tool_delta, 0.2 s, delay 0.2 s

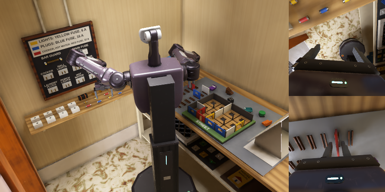R 323 1137 1805, 0 100 0, 85 0 53, 29. L -396 1038 1583, 0 100 0, 99 0 15, 110. Base. Camera 1189, -4 56 83, 100 8 0

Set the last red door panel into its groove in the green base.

R505501510500501498500 L499500500500500500500 B500500500
